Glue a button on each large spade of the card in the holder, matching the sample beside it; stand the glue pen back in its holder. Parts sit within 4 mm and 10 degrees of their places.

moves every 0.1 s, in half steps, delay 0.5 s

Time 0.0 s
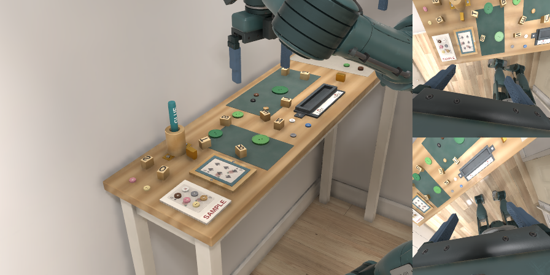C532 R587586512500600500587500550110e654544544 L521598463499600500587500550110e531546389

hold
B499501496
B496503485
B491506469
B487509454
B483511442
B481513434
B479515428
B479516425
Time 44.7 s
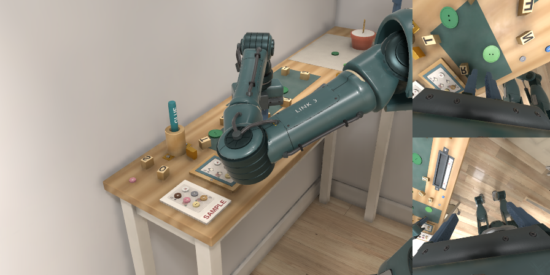C532 R618586508500600500600500503110e692544504 L523646483500600500599500514018e510611410

L523502515
hold
hold
hold
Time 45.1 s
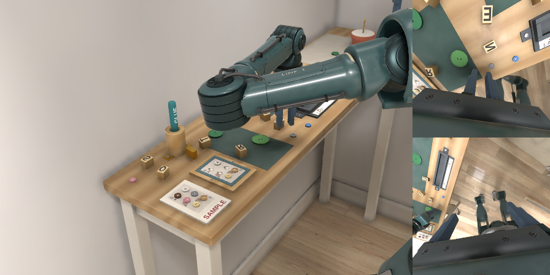C532 R618586508500600500600500503110e692544503 L540647494499600499597501522018e502595428

hold
L500502500500508500509
L500504500500520500500
L500504500500530500500
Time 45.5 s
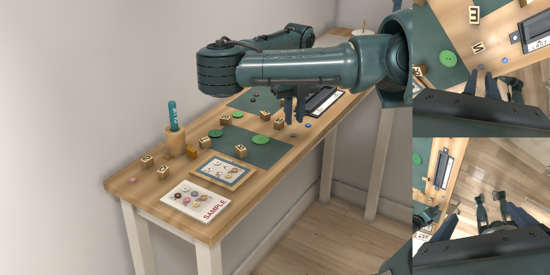C532 R618586508500600500600500503110e692544504 L545648497500600500597500525018e501583436

L500506500500534500500
L501506502500538500500
L500506500500538500500
L500504500500538500500
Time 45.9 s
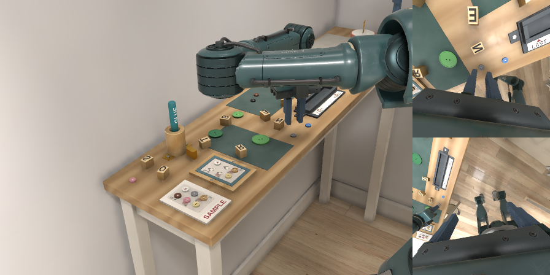C532 R618586508500600500600500503110e692544504 L545648497500600500598500521024e501583436

L500506500502538501500
L500512500502536501500
L502520501500532500500
L500532500498520499500
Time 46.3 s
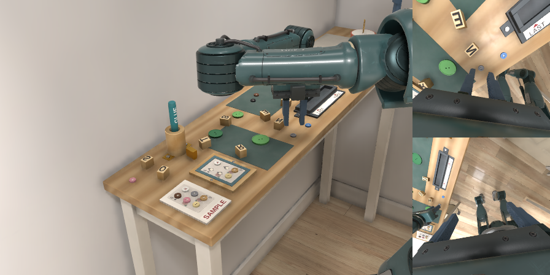C532 R618586508500600500600500503110e692544504 L545649497500600500600500499027e501582437

L500540500500508500500
L500536500
L500522500
hold
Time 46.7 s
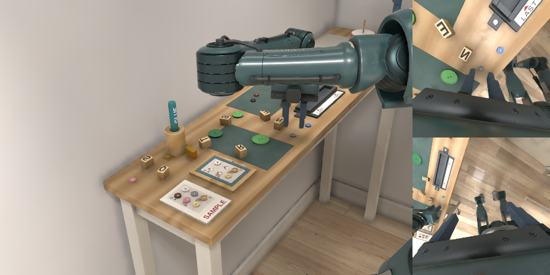C532 R618586508500600500600500503110e692544504 L545651497500600500595500469027e501582437

L500508500
hold
hold
hold
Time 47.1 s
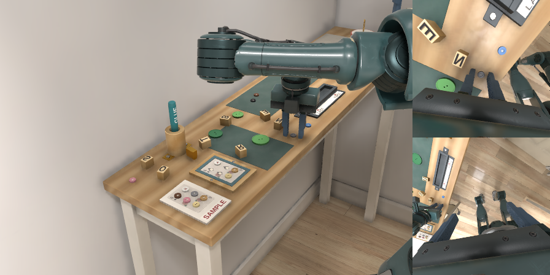C532 R618586508500600500600500503110e692544504 L545658497499600500593501463027e502579440

L500502500
L500498500501500498500
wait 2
L499498502500500500482
hold
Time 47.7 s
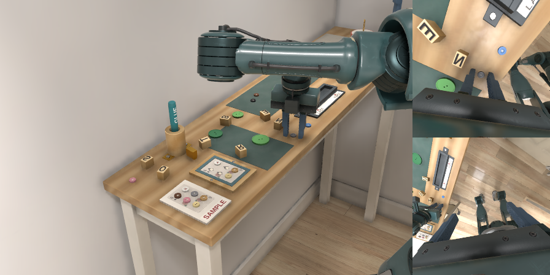C532 R618586508500600500600500503110e693544504 L545658497499600500593501463027e502578441

hold
hold
hold
hold
